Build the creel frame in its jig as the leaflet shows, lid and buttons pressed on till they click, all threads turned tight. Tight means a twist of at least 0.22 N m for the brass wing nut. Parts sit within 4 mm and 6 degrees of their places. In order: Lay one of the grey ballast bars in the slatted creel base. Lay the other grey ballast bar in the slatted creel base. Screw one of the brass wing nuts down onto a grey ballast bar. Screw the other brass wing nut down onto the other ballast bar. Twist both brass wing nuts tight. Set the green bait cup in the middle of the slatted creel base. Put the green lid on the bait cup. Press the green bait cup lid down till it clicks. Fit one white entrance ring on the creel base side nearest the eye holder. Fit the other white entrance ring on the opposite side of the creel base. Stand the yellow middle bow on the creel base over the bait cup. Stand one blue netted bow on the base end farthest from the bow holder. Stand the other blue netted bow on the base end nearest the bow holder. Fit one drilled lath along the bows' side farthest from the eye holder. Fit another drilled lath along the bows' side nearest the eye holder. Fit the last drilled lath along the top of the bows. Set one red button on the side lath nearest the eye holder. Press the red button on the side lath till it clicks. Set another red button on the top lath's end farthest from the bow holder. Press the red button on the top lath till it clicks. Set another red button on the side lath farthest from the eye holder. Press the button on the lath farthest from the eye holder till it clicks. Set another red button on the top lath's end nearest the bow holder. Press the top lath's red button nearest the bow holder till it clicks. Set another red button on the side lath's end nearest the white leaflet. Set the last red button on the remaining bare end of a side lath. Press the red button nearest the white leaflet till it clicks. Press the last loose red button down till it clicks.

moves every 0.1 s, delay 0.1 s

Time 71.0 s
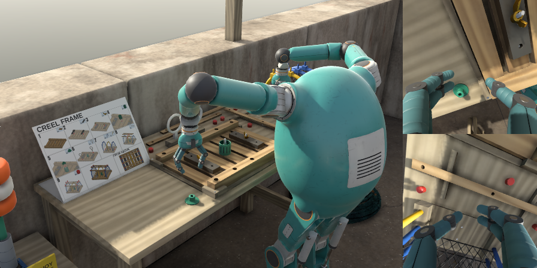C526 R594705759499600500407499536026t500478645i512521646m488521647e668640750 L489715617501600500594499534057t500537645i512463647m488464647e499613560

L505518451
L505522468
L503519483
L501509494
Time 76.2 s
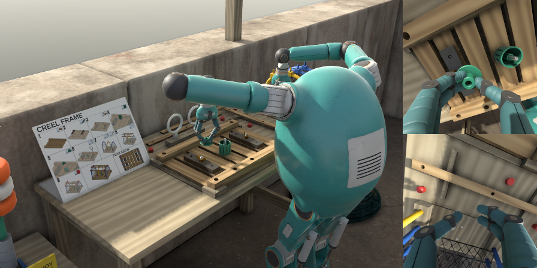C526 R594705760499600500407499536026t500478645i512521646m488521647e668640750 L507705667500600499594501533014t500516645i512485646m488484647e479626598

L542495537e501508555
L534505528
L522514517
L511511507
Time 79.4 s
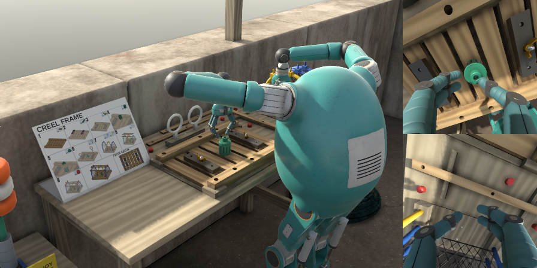C526 R594705759499600500407499536026t500478645i512521646m488521647e668640750 L520708681500600500594500533031t500524645i512477646m488477646e479632622

L496510499
L500512499e500503503
L500515499499500500500
L499518498
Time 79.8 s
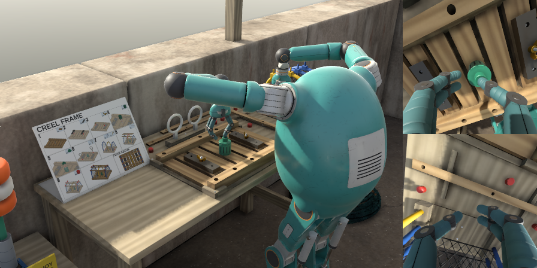C526 R594705759499600500407499536026t500478645i512521646m488521647e668640750 L519710681501600501594499533028t500522644i512477646m488477646e478633620

L497520497
L496520497t500505504
L495518497t500506505
L495508497t500508506
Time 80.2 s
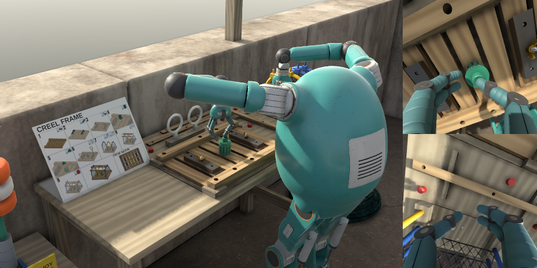C526 R595705759499600500407499536026t500478645i512521646m488521647e668640750 L520711681503600502595497533026t500519641i512477646m488477646e478633620

L495499497t500509506
L497499497t500508505
Lt500506504
L501501499
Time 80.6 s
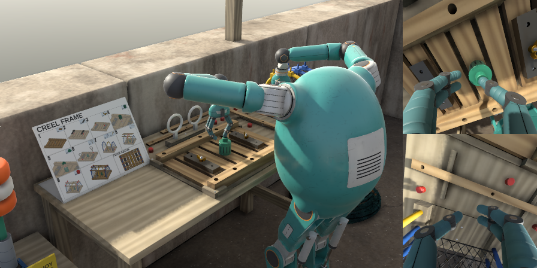C526 R594705760499600500407499536026t500478645i512521646m488521647e668640750 L518710681502600500594498533031t500525647i512477646m488477646e478633620

hold
L501501500t500506500i500498500m500498500
L500493502t500516499i500489500m500489500
L498484506500499501500t500527497i500481500m500481500
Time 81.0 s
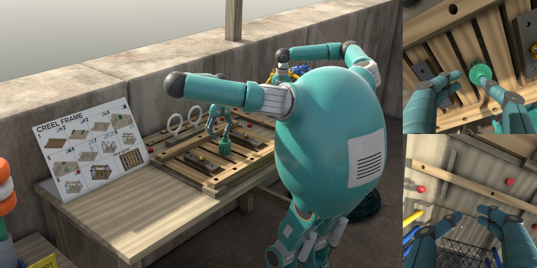C526 R594705759499600500407499536026t500478645i512521646m488521647e668640750 L518709681501600499594499533035t500528648i512476646m488476646e478632620

L494480513500496501500t500524497i500475500m500476500
L491482520499495500500t500521498i500473500m500473500
L488485527499493500500t500519500i500474500m500474500
L485487533500491500500t500520500i500480500m500479500e506495521
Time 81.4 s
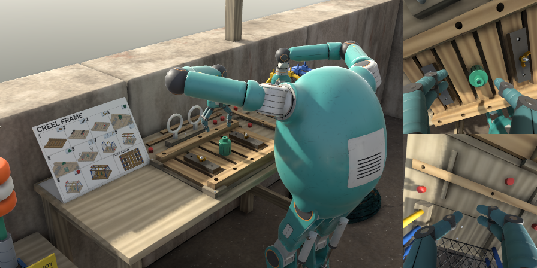C526 R594705759499600501407499536026t500478645i512521646m488521647e668640750 L515701687500600499592500539092t500557645i512447647m488447647e479630623

L483489536500489500500t500513500i500485499m500485499
L483490536500488501500
L483491536500488501500t500502500m500496500
L483490537500488501500
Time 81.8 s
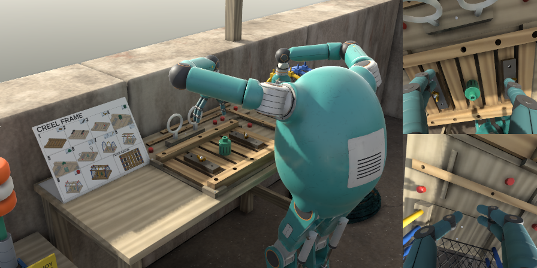C526 R594705759499600500407499536026t500478645i512521646m488521647e668640750 L508696703500600499584500554126t500573646i512429646m488429646e482629633

L483490536500487500500i500499500
L483491536500487500500
L483492536500488501500
L483495536500490501500
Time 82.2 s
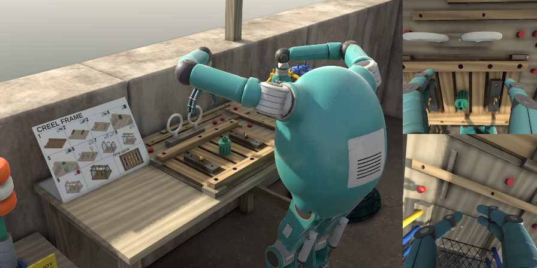C526 R594705759499600501407499536026t500478645i512521646m488521647e668640750 L500691719501600498572501569126t500574646i512428646m488427647e487629645

L485499532501491501500
L487503527501493501500
L489508521500495501500
L492511515500496501500
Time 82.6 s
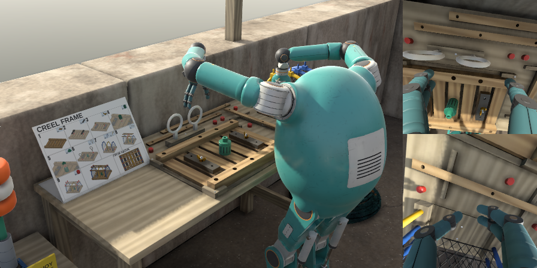C526 R594705760499600501407499536026t500478645i512521646m488521647e668640750 L494691732501600498563501577126t500574646i512428646m488427647e494631657

L496508508
hold
L500501500
hold
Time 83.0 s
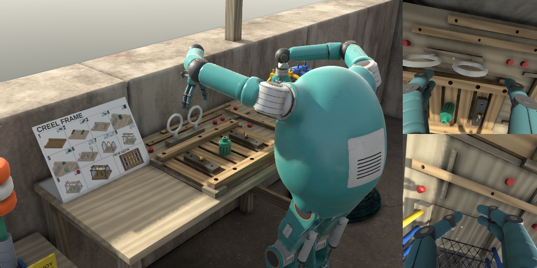C526 R594705759499600501407499536026t500478645i512521646m488521647e668640750 L493693735500600499561501579126t500574646i512428646m488427647e498633662

hold
hold
L501509500t500492500i500509500m500508500
L501518500501501499500t500488500i500513500m500512500
L501523500t500489500i500512500m500511500
